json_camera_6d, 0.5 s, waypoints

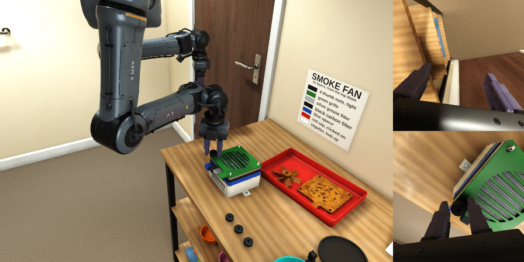R 59 73 950, 0 84 54, 97 13 -22, 33. L 12 -213 1242, 0 84 54, -12 -53 84, 94. Base. Camera 1482, 0 -84 -54
{"right": {"position": [0.059, 0.073, 0.950], "rotation": [0.256, -0.519, 0.816, 0.967, 0.134, -0.218], "gripper": 0.033}, "left": {"position": [0.012, -0.213, 1.242], "rotation": [-0.993, 0.067, -0.101, -0.121, -0.535, 0.836], "gripper": 0.094}, "base": [0.000, 0.000, 0.000]}

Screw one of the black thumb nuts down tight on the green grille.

{"right": {"position": [0.059, 0.073, 0.950], "rotation": [-0.789, -0.329, 0.518, 0.614, -0.425, 0.666], "gripper": 0.033}, "left": {"position": [0.012, -0.212, 1.242], "rotation": [-0.993, 0.068, -0.101, -0.121, -0.535, 0.836], "gripper": 0.094}, "base": [0.000, 0.000, 0.000]}
